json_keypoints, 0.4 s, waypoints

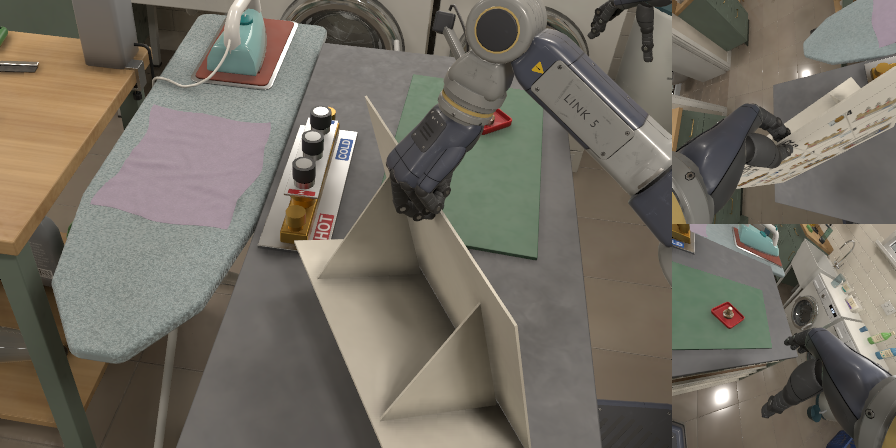R 467 -158 201, 0 0 -100, 100 0 0, 96, tips 15 -12 123, 21 106 124, 4 106 125, -13 107 122, -28 104 102. L 297 570 314, -12 -28 -95, -37 -88 31, 0, tips 16 -42 124, 24 -54 125, 8 -54 124, -10 -43 56, -22 -42 51. Base. Camera -121 1122 893, 54 -51 -67, -67 -74 3
{"right": {"points": [467.4, -157.6, 320.8, 409.1, -157.9, 200.9, 525.1, -157.9, 200.6], "thumb": [15.0, -12.0, 123.1], "index": [21.1, 105.6, 124.2], "middle": [4.0, 106.3, 125.3], "ring": [-12.5, 106.7, 121.6], "little": [-28.1, 104.4, 102.2]}, "left": {"points": [312.2, 603.8, 427.6, 293.6, 560.9, 316.6, 301.0, 578.4, 310.4], "thumb": [15.6, -42.0, 123.6], "index": [23.9, -54.2, 124.8], "middle": [7.6, -54.3, 124.4], "ring": [-10.1, -42.9, 55.9], "little": [-22.0, -42.3, 50.8]}, "base": [0.0, 0.0, 0.000]}

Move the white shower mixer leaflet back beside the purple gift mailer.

{"right": {"points": [467.1, -158.9, 320.5, 409.0, -159.0, 200.5, 525.0, -159.0, 200.4]}, "left": {"points": [312.5, 568.4, 424.3, 280.4, 535.0, 313.2, 293.6, 548.8, 307.1], "thumb": [19.3, -69.1, 109.9], "index": [20.1, -40.6, 119.3], "middle": [5.4, -42.0, 117.9], "ring": [-10.2, -43.1, 55.8], "little": [-21.7, -42.3, 50.7]}, "base": [0.3, 0.0, 0.000]}
